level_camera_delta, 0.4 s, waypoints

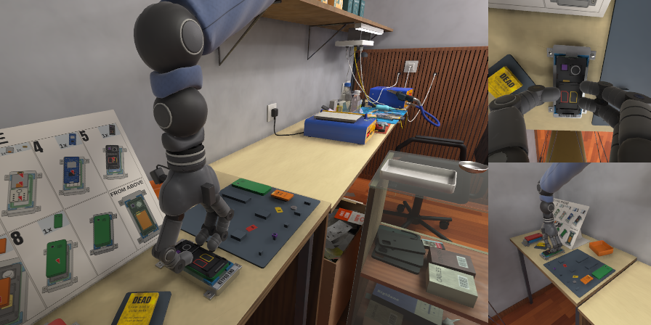R -93 337 401, 0 100 2, 57 -2 82, 30, tips 0 -27 159, 15 26 160, -15 26 160. Camera 1150, -1 37 93, 100 2 0

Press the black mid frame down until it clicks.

R500500500499500500498t500498499i500497500m500497500
